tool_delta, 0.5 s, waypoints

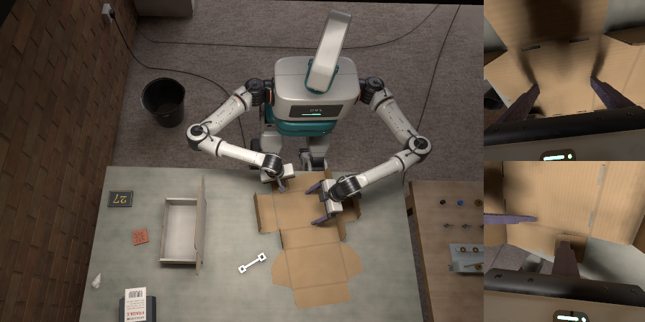R 184 1483 516, 27 96 4, -95 27 -13, 0. L 300 1500 418, -37 93 -5, 13 0 -99, 120. Base. Camera 1518, 1 92 39, 100 -1 0

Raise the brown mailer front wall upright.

R434524475492500500501 L504500513500500500500 B500500500
